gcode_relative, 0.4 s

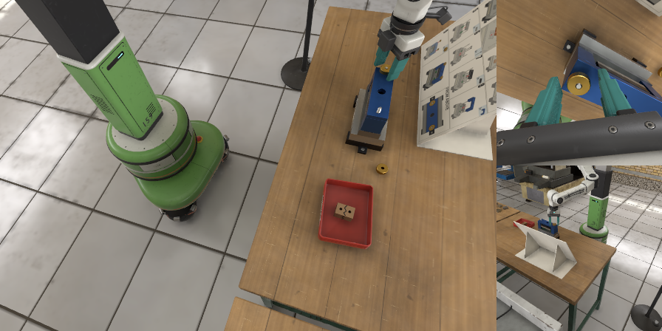R 837 177 979, 0 0 -100, 72 -70 0, 50. Base. Camera 811 -501 1561, -28 40 -87, 90 43 -8

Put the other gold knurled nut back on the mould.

G91 G1 X0.0 Y1.6 Z-0.8
